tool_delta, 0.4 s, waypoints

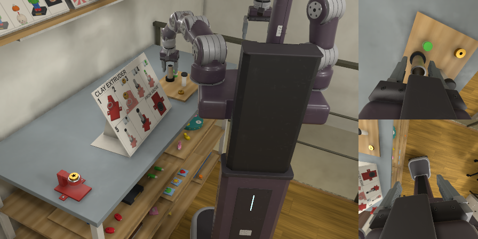R 347 519 1377, 0 100 0, 100 0 -5, 94. L -23 835 1666, 5 99 16, 96 0 -27, 57. Base. Camera 909, 2 57 82, 100 -3 0

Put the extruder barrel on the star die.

R500500500500500500500 L500500501500500500466 B500500500
